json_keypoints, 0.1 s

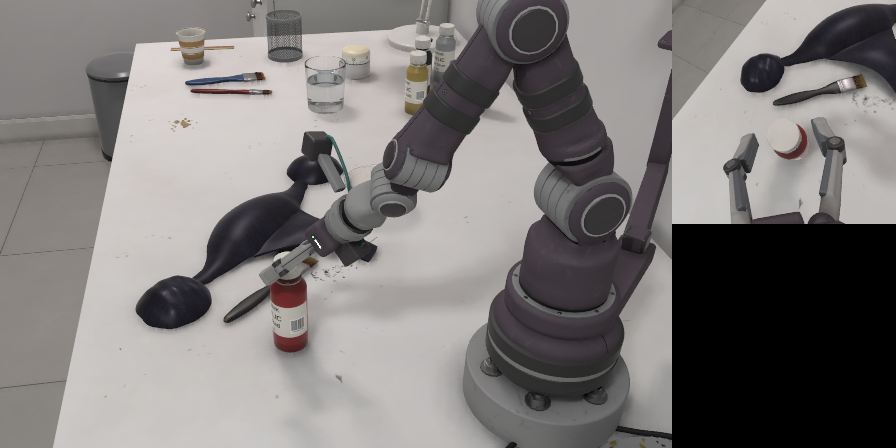R 270 95 123, 69 -2 -73, -3 -100 0, 54. Camera -153 594 594, 49 -68 -54, -81 -59 0
{"arm": {"points": [187.8, 98.2, 210.6, 271.2, 132.6, 123.2, 268.7, 58.2, 123.2]}}

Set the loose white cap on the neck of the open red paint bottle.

{"arm": {"points": [186.9, 97.6, 214.6, 270.4, 132.0, 127.2, 267.9, 57.6, 127.3]}}
